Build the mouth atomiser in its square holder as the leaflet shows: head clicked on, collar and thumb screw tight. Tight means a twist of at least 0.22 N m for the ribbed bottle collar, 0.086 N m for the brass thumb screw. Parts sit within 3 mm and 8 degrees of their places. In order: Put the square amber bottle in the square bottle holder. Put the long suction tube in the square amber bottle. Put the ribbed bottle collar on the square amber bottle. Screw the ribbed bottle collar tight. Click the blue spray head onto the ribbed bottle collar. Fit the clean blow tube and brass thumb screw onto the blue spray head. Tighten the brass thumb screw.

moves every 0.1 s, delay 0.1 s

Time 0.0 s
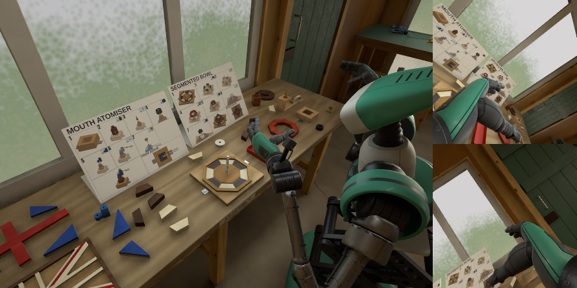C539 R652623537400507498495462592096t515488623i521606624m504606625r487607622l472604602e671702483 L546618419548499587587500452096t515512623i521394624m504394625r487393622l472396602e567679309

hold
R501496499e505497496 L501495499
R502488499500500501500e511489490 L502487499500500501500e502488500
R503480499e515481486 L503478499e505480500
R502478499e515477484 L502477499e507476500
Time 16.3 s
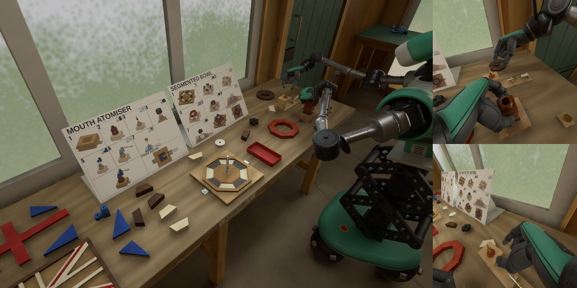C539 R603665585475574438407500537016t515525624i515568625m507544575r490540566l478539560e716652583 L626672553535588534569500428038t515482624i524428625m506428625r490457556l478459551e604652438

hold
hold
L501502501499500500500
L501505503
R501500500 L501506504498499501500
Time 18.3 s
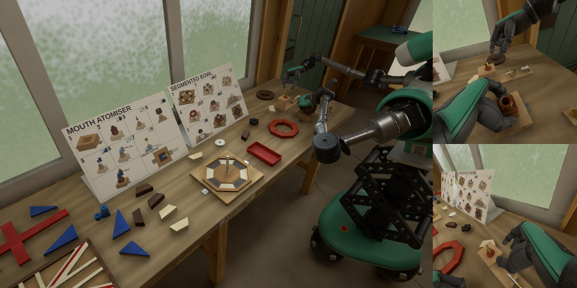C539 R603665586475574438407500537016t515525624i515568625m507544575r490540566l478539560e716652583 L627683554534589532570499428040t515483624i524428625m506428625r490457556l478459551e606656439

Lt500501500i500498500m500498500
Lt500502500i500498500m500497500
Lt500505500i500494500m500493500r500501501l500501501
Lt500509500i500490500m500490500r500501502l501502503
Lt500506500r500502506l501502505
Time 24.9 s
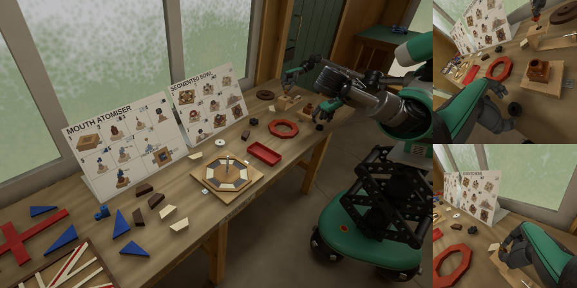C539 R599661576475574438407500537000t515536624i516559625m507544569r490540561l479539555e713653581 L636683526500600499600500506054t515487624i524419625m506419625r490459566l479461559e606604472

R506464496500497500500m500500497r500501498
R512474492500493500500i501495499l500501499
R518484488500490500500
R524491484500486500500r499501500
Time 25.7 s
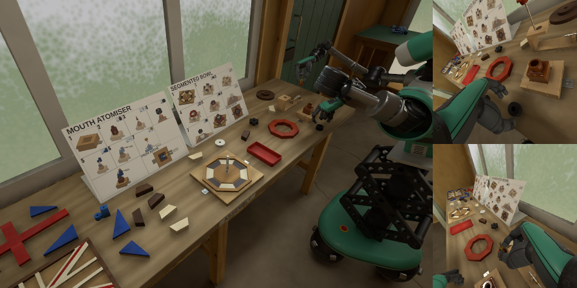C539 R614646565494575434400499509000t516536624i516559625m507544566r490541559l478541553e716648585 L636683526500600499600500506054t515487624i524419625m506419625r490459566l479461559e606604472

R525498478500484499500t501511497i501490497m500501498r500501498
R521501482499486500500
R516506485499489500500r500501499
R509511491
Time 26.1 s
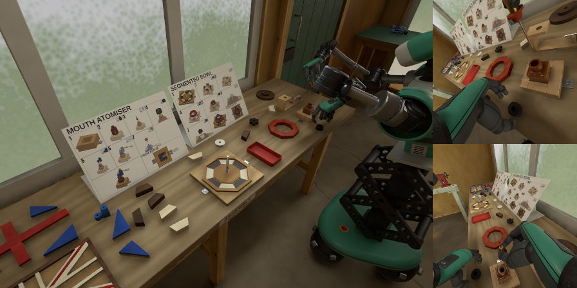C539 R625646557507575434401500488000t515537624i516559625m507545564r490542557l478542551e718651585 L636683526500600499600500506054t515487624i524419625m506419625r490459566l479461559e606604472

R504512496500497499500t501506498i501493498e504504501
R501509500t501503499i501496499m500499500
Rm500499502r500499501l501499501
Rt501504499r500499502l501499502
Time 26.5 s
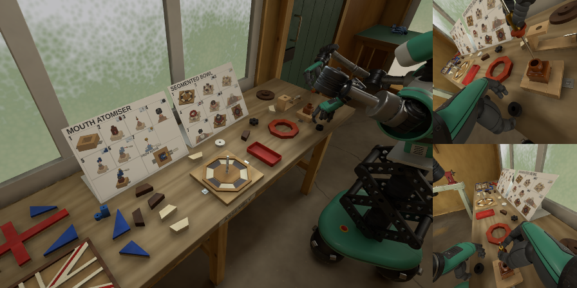C539 R626650556511575434401500484001t515536624i516559625m507545564r490543556l478542551e720653585 L636683526500600499600500506054t515487624i524419625m506419625r490459566l479461559e606604472

Rm499499502
hold
R501502499499500501500
R502504499498500502500
R502505500498500502500
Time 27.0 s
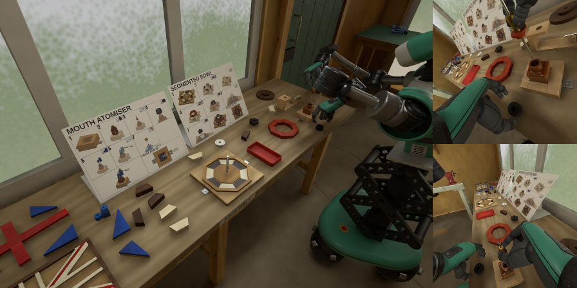C539 R627651555510574434401500484000t515536624i516559625m506544566r490542558l479541553e720653585 L636683526500600499600500506054t515487624i524419625m506419625r490459566l479461559e606604472

R502506500498500502500
R501509500
R501512500
R500515500
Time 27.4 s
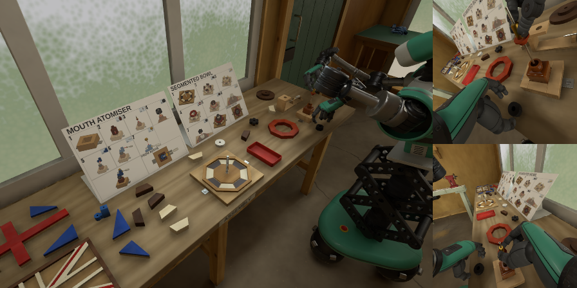C539 R627654555509573432401497484000t515536624i516559625m506544566r490542558l479541553e722656584 L636683526500600499600500506054t515487624i524419625m506419625r490459566l479461559e606604472

R500518500
R500519500
R501520500
R501519500
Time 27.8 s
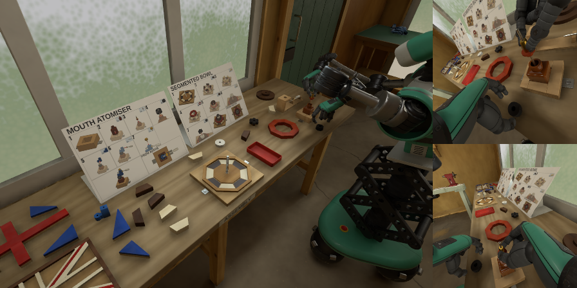C539 R627661556509573432401497484000t515536624i516559625m506544566r490542558l479541553e724660583 L636683526500600499600500506054t515487624i524419625m506419625r490459566l479461559e606604472

R500519499
R500516499
R500512499
R500506500
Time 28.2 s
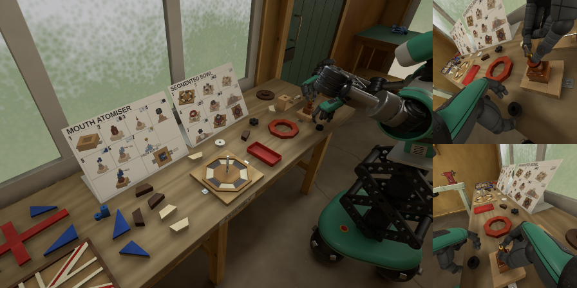C539 R627669555509573432401497484000t515536624i516559625m506544566r490542558l479541553e725663582 L636683526500600499600500506054t515487624i524419625m506419625r490459566l479461559e606604472

R500502500
hold
hold
L500507500
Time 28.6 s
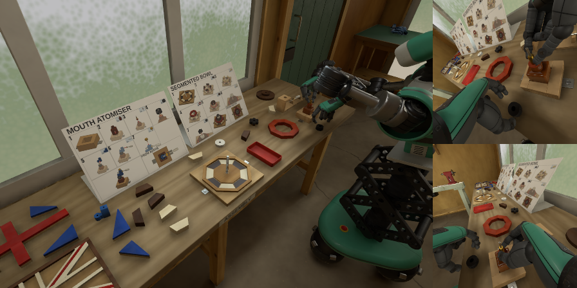C539 R627670555509573432401497484000t516536624i516559625m506544566r490542558l479541553e725664582 L636683526500600499600500506054t515487624i524419625m506419625r490459566l479461559e606604472

L500514500
L500518500
L499518499
L500515499
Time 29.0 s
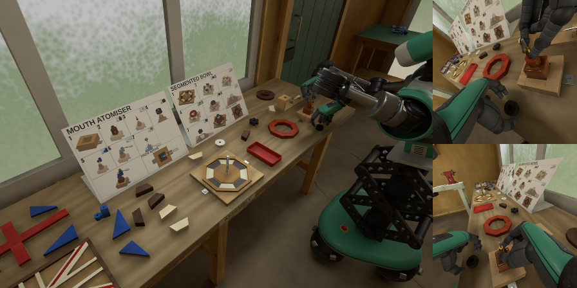C539 R627670556509573432401497484000t516536624i516559625m506544566r490542558l479541553e725664582 L636689526500600499600500506054t515487624i524419625m506419625r490459566l479461559e606607474

L500511500e501502504
L500505500
hold
hold
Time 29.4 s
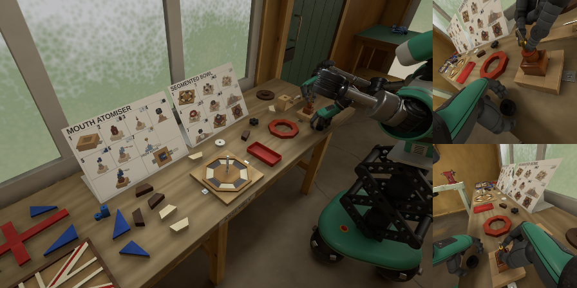C539 R627670555509573432401497484000t516536624i516559625m506544566r490542558l479541553e726663581 L636692526500600499600500506054t515487624i524419625m506419625r490459566l479461559e606608476

L500500500
Rt501503499i500497499m500500501r500500501 Lt500497500i500503500m500503500
Rt500501500i500499500r500500501 Lt500495500i500505500m500505500
Rt500499500i500501500m500500499r500500499 Lt500495500i500505500
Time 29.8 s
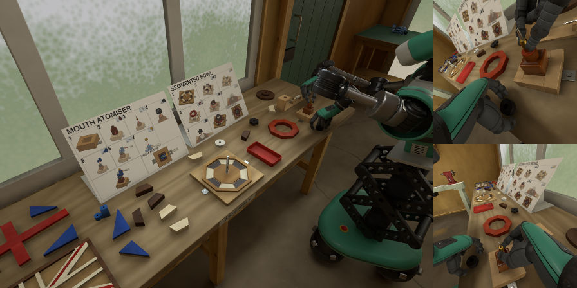C539 R627670555509573432401497484001t516536624i516559625m506544566r490542559l479541553e726663581 L636693526500600499600500506051t515486624i524420625m506420625r490459566l479461559e606608476

Rt500499500i500501500m500500499r500500499 Lt500496500i500505500m500505500
Rt500498500i500502500 Lt500496500i500505500m500505500
Rt500497500i500503500 Li500505500
Rt500493500i499506500m500500502r500500501l500500501 Lt500496500i500505500m500505500
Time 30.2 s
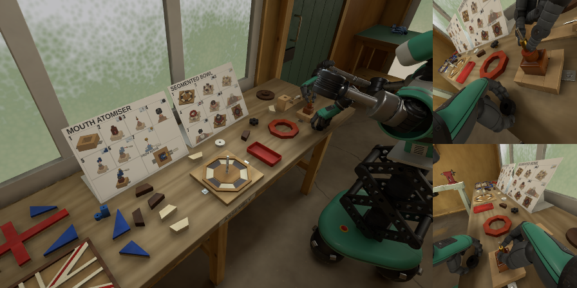C539 R627670555509573432401497484003t515534625i516561626m506544565r490542558l479541553e726663581 L636693526500600499600500506039t515481624i524427625m506427625r490459566l479461559e606608476

Rt500492500i499507500m500500505r500500502l500500503 Lt500496500i500505500m500504500
Lt500496500i500505500m500504500
Rm500500505r500500502l500500503 Lt500501500i500505500m500505500
Rm500499503r500500502 Li500500499m500502500
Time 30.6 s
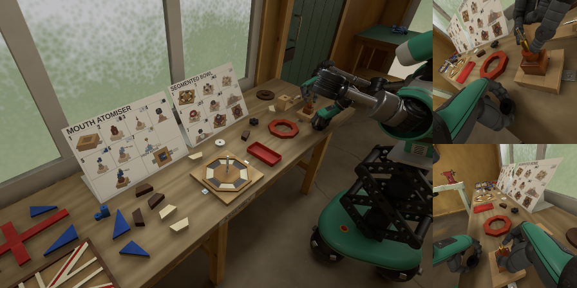C539 R627670555509573432401497484014t515526625i515568626m506543570r490542560l478540556e726663581 L636693526500600499600500506032t515479624i524431626m506431625r490459566l479461559e606608476

Rm500500502l500500502 Lt501491498i499504499m500503499r500500499
Rm500500502r500500502 Lt502480496i499507498m500505498r500500497l500500498
Rr500500502 Lt502478495i499510498m500506497
R500499501l500499501 L500498500t501484497i499509498m500506498r500500497l501500497
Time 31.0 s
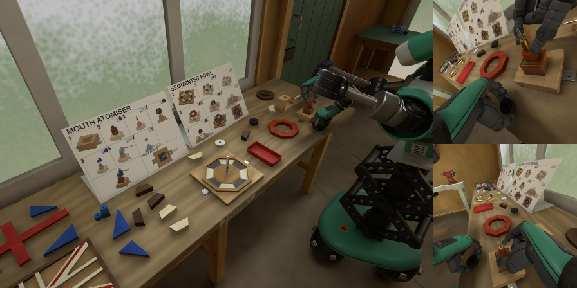C539 R627670555509573432401497484015t515526625i515569626m506543573r490542563l478540558e726663581 L636693526500600499600500506030t516477624i524432625m506432625r490459565l479461558e606608476

R499493508m500501501r500500502 L500489500i499510498r500500497
R498486517 L500479501m500507498l501500498
R500481526500502500500r500499501l501500501 L499468506503500500500r500500497l500500498
R504480532500504500500r500499501l501500501 L497461511506500500500
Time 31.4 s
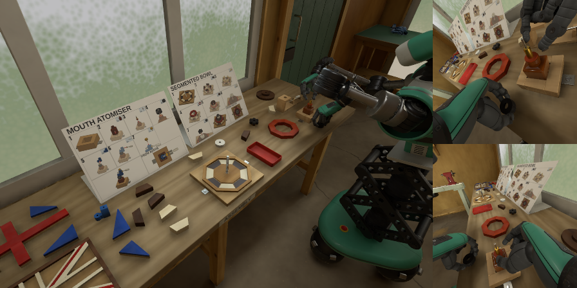C539 R626666560509573432401497484015t515526625i515569626m506544574r490542565l478539559e724661582 L636687527500600500600500506030t515477624i524432626m506432625r490460562l479461556e606606474

R512485534501508499500 L495457518509500501500r500500497l500500498e502481487
R521493533501512498500r500499501 L493457524510500501500e503483490
R528498533501516498500 L491459531508500500500r500499497l500499498e505485496
R532500534501518498500e546503511 L488462535
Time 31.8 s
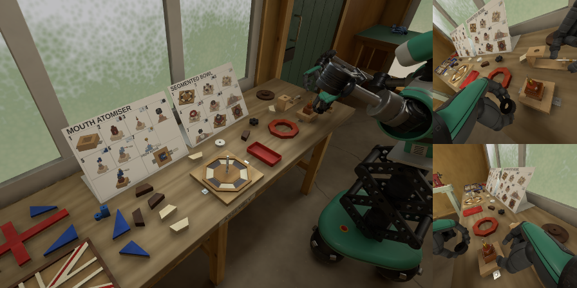C539 R632661574501573432400499498016t515526625i515569626m506544574r490540566l479539560e729658586 L633669535499599512600500506030t515477624i524432626m506433625r490460559l479461553e606599469

R533501534502519499500 L487467536498500500500
R532501533502519499500 L488472534492500500500t501484496m500506498r500499499l500499499
R531502532501519499500 L491481528490500500500t502482495i498510497m500507497
R530502532501519499500 L493490522491500500500t502483496m500507498r499499499l500499499
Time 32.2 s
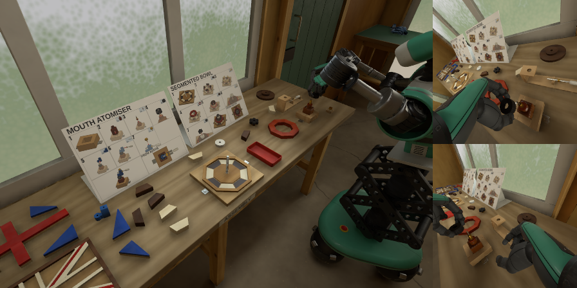C539 R645662588483575436403500526016t515526625i515569626m506544574r490540566l479539560e748659590 L628657550500600506600500506030t515477624i524432626m506432625r490458557l478459552e610595474

R529502530501518499500 L495502512495500500500r499499499
R527502528501517500500 L498510504498500500500t501484496i499509497m499506498
R523502524501515500500 L499509500
R519502521501512499500 L500503500i499509498r500499500
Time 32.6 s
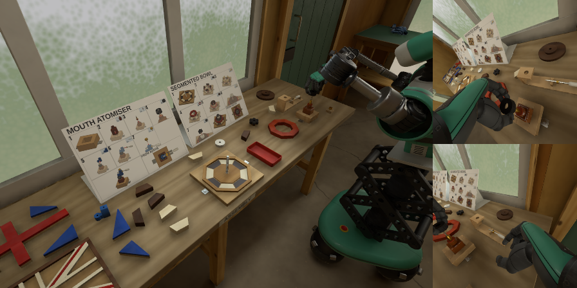C539 R655663601467576444413500550016t515526625i515569626m506544574r490540566l479539560e765658589 L626658554500600499600500506029t515477624i524432625m506433625r490458556l478458551e613596481

R515501516500509499500
R511501511500507500500
hold
R502500501
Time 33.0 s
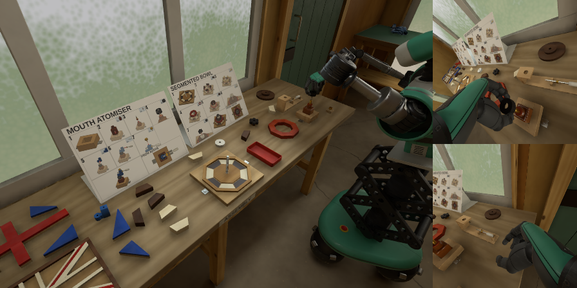C539 R661664608461576449421500561016t515526625i515569626m506544574r490540566l479539560e773656588 L626658554500600500600500506029t515477624i524432625m506432625r490457556l478458551e613596481

R500500500
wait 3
L501502499500500501500
L501506499501500502500
L501509499
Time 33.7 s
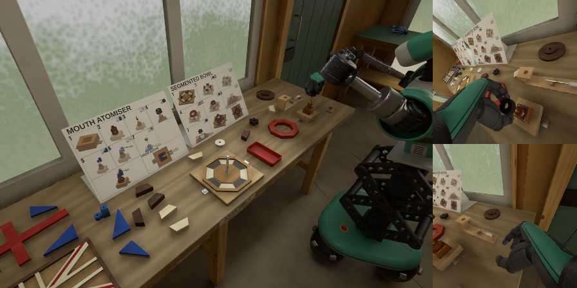C539 R661664608461576449421500561016t515526625i515569626m506544574r490540566l479539560e774656588 L626658554499600500600501506029t515477624i524432626m506432625r490457556l478458551e613596481

L501511499
L500512500
L500513500e501503504
L500514500e501503504
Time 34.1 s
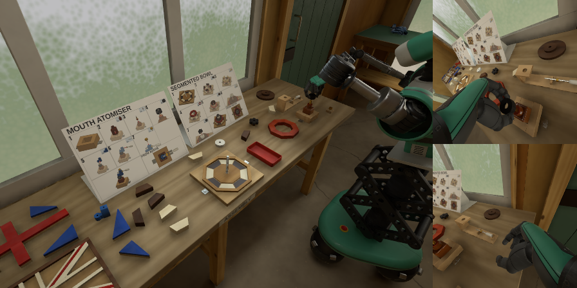C539 R661664608461576449421500561016t515526625i515569626m506544574r490540566l479539560e774656588 L626663554498600500600502506029t515477624i524432626m506432625r490457556l478458551e613598482

L500514499e500504503
L500514499
L500514500
L500513500
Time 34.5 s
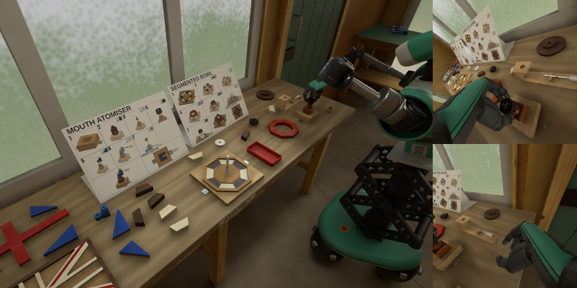C539 R661664608461576448421500561016t515526625i515569626m506544574r490540566l479539560e774656588 L626669554498600500600502506029t515477624i524432626m506432625r490457556l478458551e613600483

L501510500
L501505500
hold
Lt502485497i498510497
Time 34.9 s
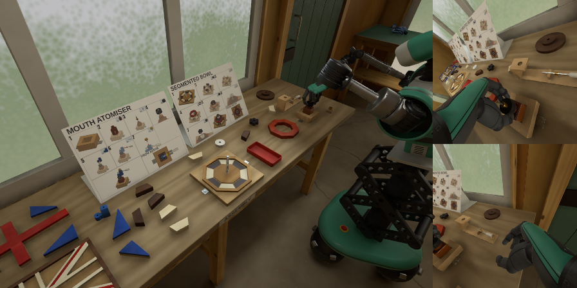C539 R661664608461576448421500561016t515526625i515569626m506544574r490540566l479539560e774656588 L626673554498600500600502506029t515477624i524432626m506432625r490457556l478458551e612602484

hold
L500501499500504500500
L500501500500522500500
L500500500500541500500t502483496i499511497e485495467
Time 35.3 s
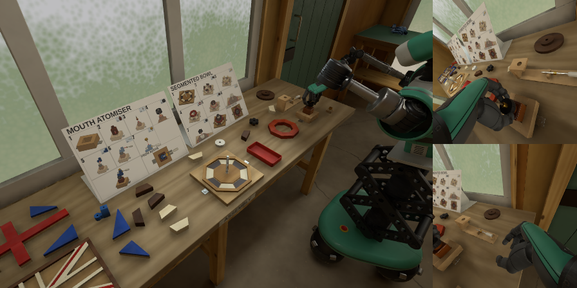C539 R661664608461576448421500561016t515526625i515569626m506544574r490540566l479539560e774656588 L626673554498600501600502501029t516477624i523432625m505433625r490457556l478458551e612602483

L500500499500551500500t501481495i499512497m501507498
L500501499500554500500t501479494i499513496m501508497e481503451
L500501500500555500500t501478494m500509497
L501501500500554500500e487510455
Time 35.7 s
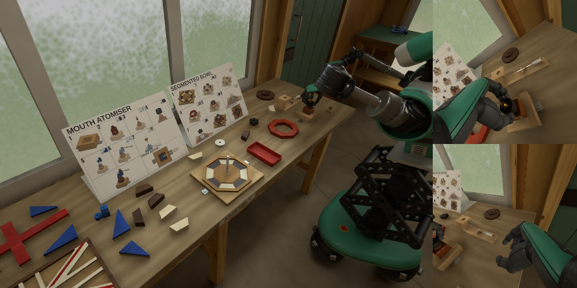C539 R661664608461576449421500561016t515526625i515569626m506544574r490540566l479539560e774656588 L626673554499600500576501434029t516477624i524432625m506433625r490457556l478458551e606601468

L501500499501550499500i498513496
L500500499501546499500
L499501500501543499500
L500501500501542500500
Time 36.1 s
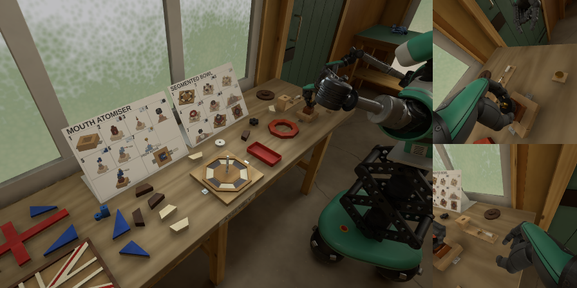C539 R661664608461576449421500561016t515526625i515569626m506544574r490540566l479539560e774656588 L627674554501600500516500401029t516477624i524432625m506433625r490457556l478458551e601606452

L500500500500541500500
L500500500500542499500e494532504
L499501500500544499500
L499501499500547499500
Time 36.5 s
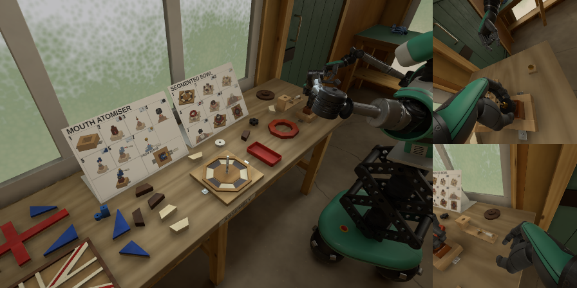C539 R661664608461576449421500561016t515526625i515569626m506544574r490540566l479539560e774656588 L627674554501600499457500410029t516477624i524432625m506433625r490457556l478458551e600614451

L500500500500550500500
L501501500500553500500
L501501500500554500500e511510548
L500500500500555500500
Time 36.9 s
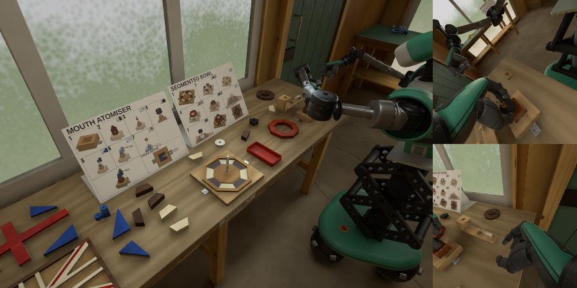C539 R661664608461576449421500561016t515526625i515569626m506544574r490540566l479539560e774656588 L627674554501600499408500461029t516477624i524432625m506433625r490457556l478458551e600623463

L500500499499555500500e520498552
L501500499499545500500
L500500500499524501500
hold
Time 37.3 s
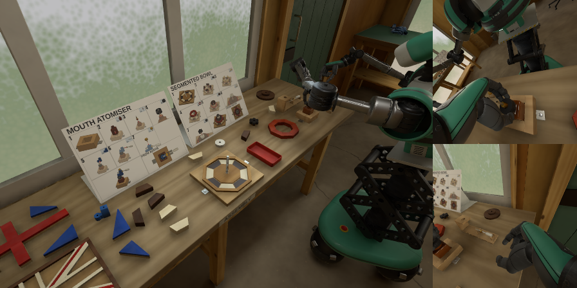C539 R661664608461576448421501561016t515526625i515569626m506544574r490540566l479539560e774656588 L627674554501600498404502527029t516477624i524433625m506433625r490457556l478458551e606624482

hold
Lt500478494m500508497
Lt500488497i499507498m500505498
L500500500500498500500t500499500i500501500m500501500
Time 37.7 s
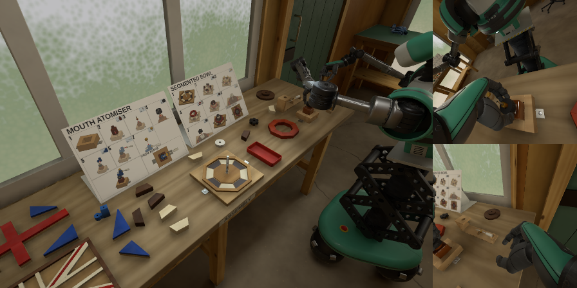C539 R661664608461576449421500561016t515526625i515569626m506544574r490540566l479539560e774656588 L627674554500600498404501529029t515477624i524432625m506433625r490457556l478458551e608624484

L500500500500494500500t500501500i500499500m500499500e498497495
L500500499500488500500t500501500i500498500m500498500
L499500499500478500500t500501500i500498500m500498500
L499501500500463500500t501502500i500497500m500498500e485499465
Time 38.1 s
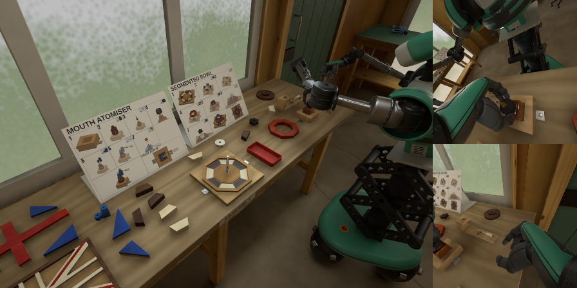C539 R661664608461576448421500561016t515526625i515569626m506544574r490540566l479539560e774656588 L627674554500600498401501517033t515479624i524430625m506431625r490457556l478458551e607623482

L499500500501451500500t501505500i500495500m500494500r500501502l500501502
L500498499501446500500t500503500i500495500r500500504l500501503e485492450
L500498499501445500500r500501504l501503504
L500498499501446500500r500503505l501501505
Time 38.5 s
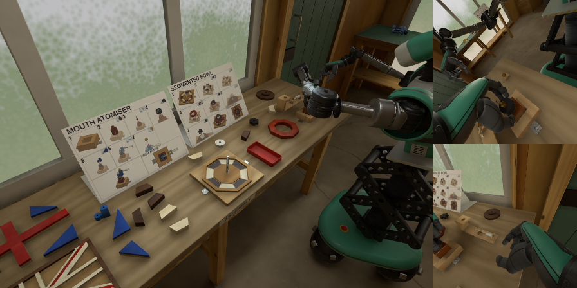C539 R661664608461576448421500561016t515526625i515569626m506544574r490540566l479539560e774656588 L627674554500600498413499451042t516483624i524425625m506425625r490458559l478459553e601622465

L501499500501449500500r500503504e498478466
L501499500501454500500m501499500r500501504l500500503
L501499500501458500500r500499503e504472487
L501499500501460500500r500500502l500500502
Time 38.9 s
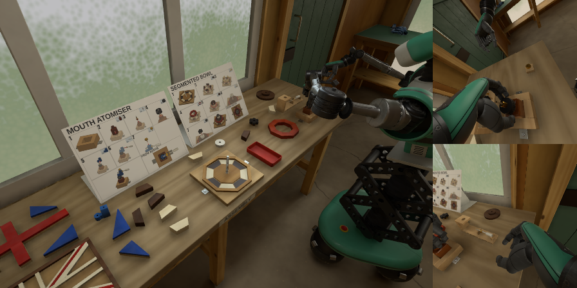C539 R661664608461576448421500561016t515526625i515569626m506544574r490540566l479539560e774656588 L627674554501600499466499406043t515483624i524425625m506424625r490460564l478461558e600614451

L501498500501460500500r500500502e507473503
L501500500500459501500
L500499500499455501500
R500500500 L500500500499451501500
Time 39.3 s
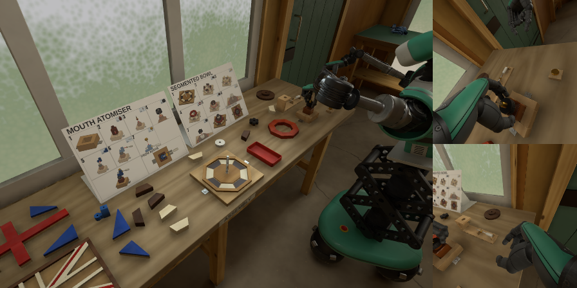C539 R661664608461576449421500561016t515526625i515569626m506544574r490540566l479539560e774656588 L627674554500600500523499403043t515483624i524425625m507424625r490460566l478461560e602604452

L500499501500448501500e511487539
L501499500500446501500
L500499500499445501500e519492551
L501499500499445501500
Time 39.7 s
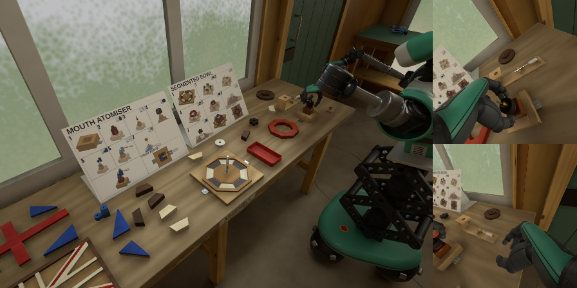C539 R661664608461576448421501561016t515526625i515569626m506544574r490540566l479539560e774656588 L627674554500600500583500445043t515483624i524425625m507424625r490460566l478461560e606600466

L501499500499446500500e522499546
L502500500499448500500
L501500500498465500500
hold
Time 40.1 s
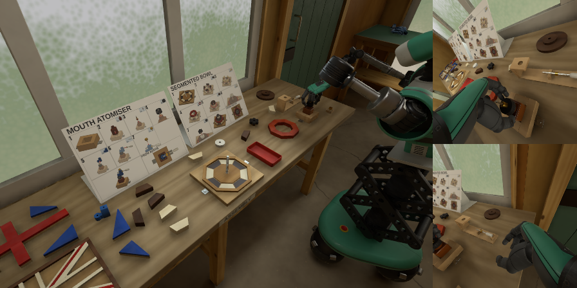C539 R661664608461576448421500561016t515526625i515569626m506544574r490540566l479539560e774656588 L627673554499600500599501515043t515483624i524425625m507424625r490460566l478461560e614599484

L501499499499497500500
hold
hold
L500501500500502500500t500498500i500502500m500502500
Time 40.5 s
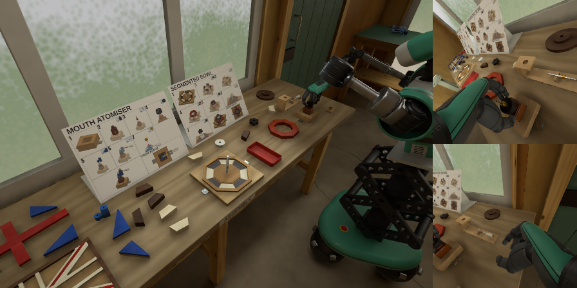C539 R661664608461576449421500561016t515526625i515569626m506544574r490540566l479539560e774656588 L627673554499600499598501521043t515483624i524425625m507424625r490460566l478461560e615600487

L499501500500504500500t500495500i500505500m500505500
L499500499500506500500
L500499499500508500500t500495500i500505500m500505500
L500500499500512500500t499496500i500505500m500505500
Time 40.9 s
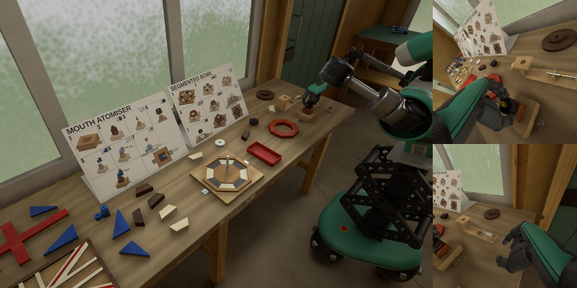C539 R661664608461576448421500561016t515526625i515569626m506544574r490540566l479539560e774656588 L627674554499600499599501515035t516479624i524429625m507428625r490460566l478461560e614600486

L500500500500519500500t499496500m500505500
L500500500500532500500t499500500i499501500m499500500e488494475
L501500500500545500500t500491498i499504499m500503499r500500499l501500499
L501500499500551500500t501482495i499508498m500507497r500500497l501500497e481499456
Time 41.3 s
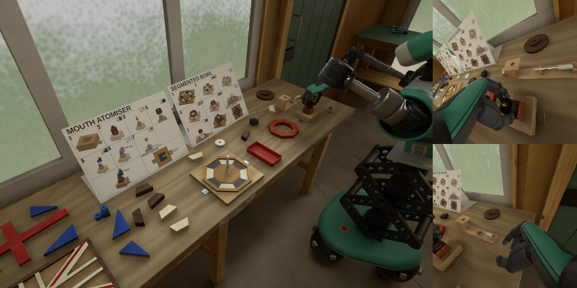C539 R661664608461576448421500561016t515526625i515569626m506544574r490540566l479539560e774656588 L626674554499600499598501479032t515478625i524431626m506431626r490460566l478461560e611599480

L500500499500553500500t502477493i499511497m500510496
L500500499500553499500m500511496r500500497e484507452
L500499499500552499500t501478494i498512497m499512496r500500497l501500498
L500499499501549499500l501499498
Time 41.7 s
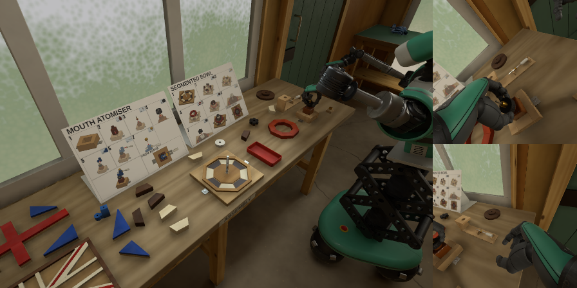C539 R661664608461576449421500561016t515526625i515569626m506544574r490540566l479539560e774656588 L627674554499600498557499418029t516475624i524431625m506431625r490460563l479461557e604600462

L500500500501546500500r500500497l500500498e494511475
L499500500501543500500r500500497l500500498
L499499500500541499500
L499499500500540499500m501511497r500499497l500499498e493528496
